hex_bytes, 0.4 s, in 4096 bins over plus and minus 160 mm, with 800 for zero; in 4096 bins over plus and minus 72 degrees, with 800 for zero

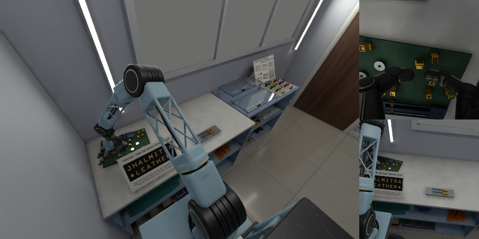R -435 874 572, 0 100 0, -85 0 -52, 15, tips 0 -20 158, 30 124 157, 0 18 160, -30 124 157. Base. Camera 1731, 0 69 72, 100 0 0

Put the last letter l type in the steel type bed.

80382281D8047F47E1E61800800800800800800800800800800800800800800800
